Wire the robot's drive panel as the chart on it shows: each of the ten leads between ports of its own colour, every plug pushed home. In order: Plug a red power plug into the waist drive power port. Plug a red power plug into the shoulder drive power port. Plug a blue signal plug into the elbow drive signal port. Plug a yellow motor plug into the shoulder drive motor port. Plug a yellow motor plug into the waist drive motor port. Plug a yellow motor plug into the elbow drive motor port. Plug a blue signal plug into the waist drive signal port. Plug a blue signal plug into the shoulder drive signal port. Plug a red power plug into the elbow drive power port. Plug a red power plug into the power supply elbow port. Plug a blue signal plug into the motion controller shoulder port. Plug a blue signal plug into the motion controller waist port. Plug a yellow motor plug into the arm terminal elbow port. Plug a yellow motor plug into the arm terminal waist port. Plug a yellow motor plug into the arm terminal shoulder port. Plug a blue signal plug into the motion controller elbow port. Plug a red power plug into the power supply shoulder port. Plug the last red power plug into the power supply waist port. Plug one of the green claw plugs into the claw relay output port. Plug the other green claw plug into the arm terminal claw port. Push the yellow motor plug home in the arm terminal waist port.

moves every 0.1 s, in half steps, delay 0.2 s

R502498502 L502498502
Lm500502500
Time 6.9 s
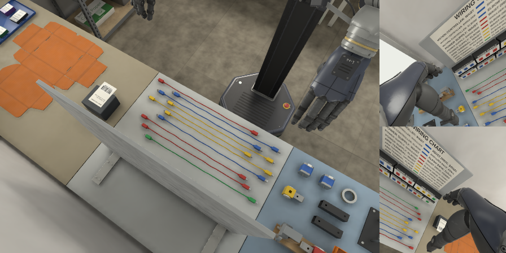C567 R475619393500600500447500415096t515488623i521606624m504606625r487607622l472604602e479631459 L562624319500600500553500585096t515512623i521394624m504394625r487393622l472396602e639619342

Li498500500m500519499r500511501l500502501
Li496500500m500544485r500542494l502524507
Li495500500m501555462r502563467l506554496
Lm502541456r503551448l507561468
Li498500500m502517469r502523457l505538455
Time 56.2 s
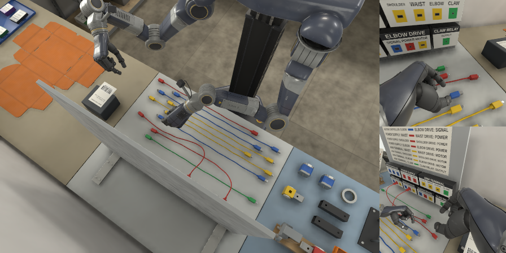C567 R426695394553579468469483407012t515528625i515566626m506544574r490540566l478539560e453718452 L465748367450580533555500583012t515472624i516435625m506456574r490460566l478461560e580731358

hold
R504498499
R506498499
hold
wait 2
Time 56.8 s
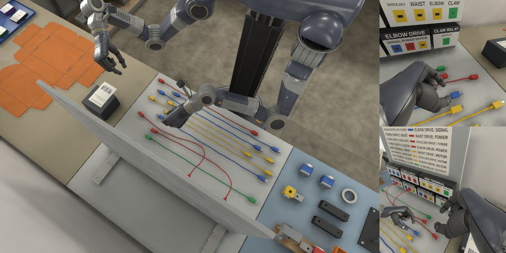C567 R427695394553579468469483407012t515528625i515566626m506544574r490540566l478539560e453718452 L465748367450580533555500583012t515472624i516435625m506456574r490460566l478461560e580731358

L493516505
L486532511
L486536513500498500500
L488532510
L490526510
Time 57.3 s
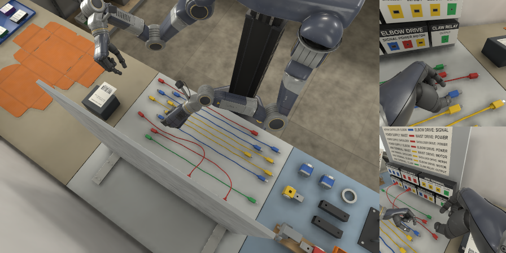C567 R427695394553579468468483407012t515528625i515566626m506544574r490540566l478539560e453718452 L462754369450580533555500584012t515472624i516435625m506456574r490460566l478461560e579731359

L493518505
L497514505
L498510502
L498504502
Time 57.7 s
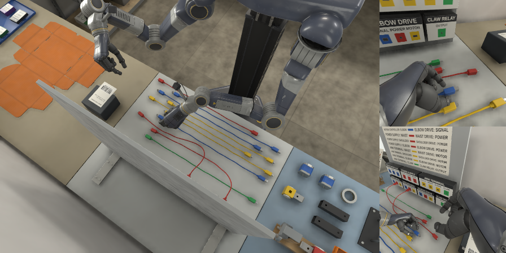C567 R427695394553579468468483407012t515528625i515566626m506544574r490540566l478539560e453718452 L460759370450580533555500584012t515472624i516435625m506456574r490460566l478461560e577731360

L500500502
hold
Lt500495500i500503500
Lt500494500
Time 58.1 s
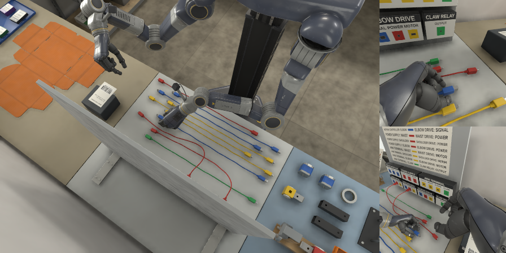C567 R427695394553579468469483407012t515528625i515566626m506544574r490540566l478539560e453718452 L460760371450580533555500584012t515472624i516435625m506456574r490460566l478461560e577731360

Li500504500
Lt500495500i500504500
Lt499495500i500504500
Lt499495500i500504500
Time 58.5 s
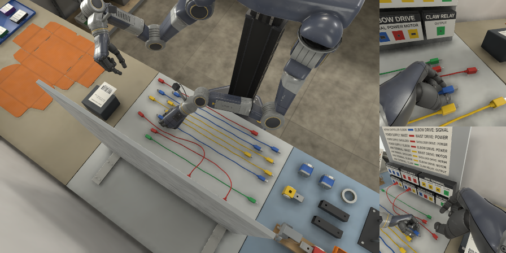C567 R427695394553579468468483407012t515528625i515566626m506544574r490540566l478539560e453718452 L460760371450580533555500584004t516467625i516439625m506457574r490460566l478461560e577731360

Lt500494498i501505498m500500499l501500499
Lt501488495i502511496m500500497r500500497l501500497
R502498500 Lt501486494i503514495
L502494500t500491497i501508497m500500497r500500497l501500497
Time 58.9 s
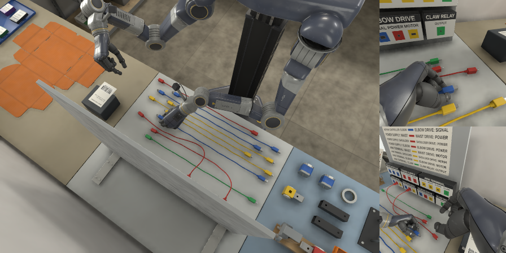C567 R427695394553579468469483407012t515528625i515566626m506544574r490540566l478539560e453718452 L460760371450580533555500584002t516465625i516440625m506456573r490460565l479461559e577731360

L502484500t500494498i501506498m500500497r500500497l501500497
L502470500i500506498m500500497r500500497
L502464502m500500497r500500497l500500498
L502474502m500500497r500500497l500500498
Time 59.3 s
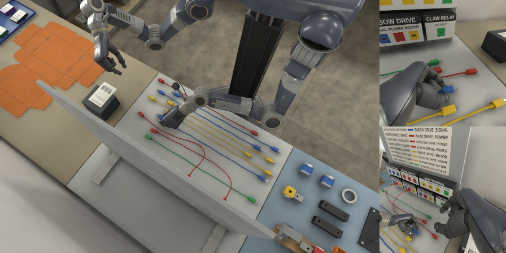C567 R427695394553579468468483407012t515528625i515566626m506544574r490540566l478539560e453718452 L460757370450580533555500584002t515465624i516440625m506456569r490461561l479461555e576731359

Le496496491
Lm500500497r500499498l500499498
hold
L502500502502500500500
